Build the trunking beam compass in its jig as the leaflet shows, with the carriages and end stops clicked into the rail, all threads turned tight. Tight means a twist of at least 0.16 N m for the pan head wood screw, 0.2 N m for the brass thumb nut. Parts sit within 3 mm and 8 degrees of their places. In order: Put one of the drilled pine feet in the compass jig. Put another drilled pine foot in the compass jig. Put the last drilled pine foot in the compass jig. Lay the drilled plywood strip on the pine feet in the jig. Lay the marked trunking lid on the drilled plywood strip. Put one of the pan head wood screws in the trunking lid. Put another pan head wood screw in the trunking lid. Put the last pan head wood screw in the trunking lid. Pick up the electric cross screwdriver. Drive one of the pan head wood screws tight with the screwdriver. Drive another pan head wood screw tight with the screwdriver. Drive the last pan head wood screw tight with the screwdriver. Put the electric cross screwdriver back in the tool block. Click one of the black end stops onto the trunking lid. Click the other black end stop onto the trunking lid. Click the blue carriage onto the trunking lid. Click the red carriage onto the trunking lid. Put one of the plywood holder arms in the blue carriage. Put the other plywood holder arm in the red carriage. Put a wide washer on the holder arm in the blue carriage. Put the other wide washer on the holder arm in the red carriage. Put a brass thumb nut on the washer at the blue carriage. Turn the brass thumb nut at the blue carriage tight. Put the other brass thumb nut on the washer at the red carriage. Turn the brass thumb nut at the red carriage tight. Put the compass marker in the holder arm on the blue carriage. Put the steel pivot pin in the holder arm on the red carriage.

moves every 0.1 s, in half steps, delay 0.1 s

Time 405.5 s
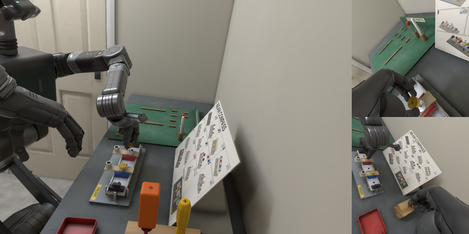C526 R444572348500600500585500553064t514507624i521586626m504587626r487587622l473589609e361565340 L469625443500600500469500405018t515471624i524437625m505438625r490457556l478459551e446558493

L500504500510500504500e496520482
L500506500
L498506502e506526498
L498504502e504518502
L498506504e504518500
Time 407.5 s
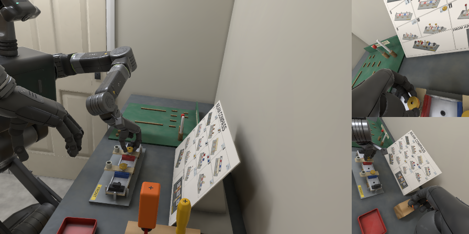C526 R444572348500600500585500553064t514507624i521586626m504587626r487587622l473589609e361565340 L469630442500600500415500447018t514471624i523438624m505439624r490457556l478459551e451560505

L500498502500616500500
L500500500498616500500e502498604
L500498500498614500500
L500498500498610500500
L498500500498600500500e494514566
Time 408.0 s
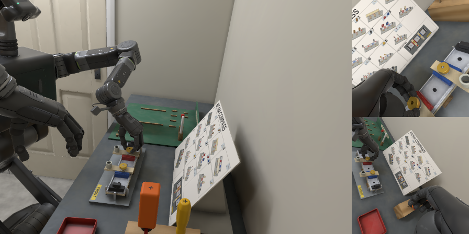C526 R444572349500600500585500553064t514507624i521586626m504587625r487587622l473589609e361565340 L469630442499600501410499544018t514471624i523438624m505439624r490457556l478459551e452558529

L498498500498586500500
L498498500498578500500
L498498500498574500500
L498498500496572500500
L498498498498570500500e510568504
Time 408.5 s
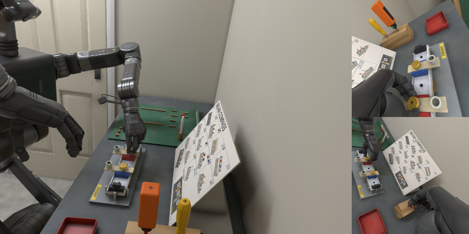C526 R444572348500600500585500553064t514507624i521586626m504587626r487587622l473589609e361566340 L469630442500600501466499594018t514471624i523438624m505439624r490457556l478459551e452562540

L498498498498576500500e512596494
L496498500498586500500e512606472
L496498500500596502500
L496498500500606502500
L496498500500602502500
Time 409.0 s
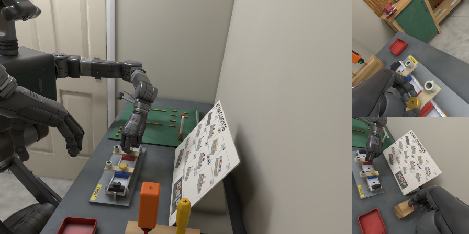C526 R444572348500600500585500553064t514507624i521586626m504587626r487587622l473589609e361565340 L469630442500600501543499590018t515471624i523438624m506439624r490457556l478459551e455584532

L494498500498568502500
hold
Lm500507498
hold
Li499504499m500506497
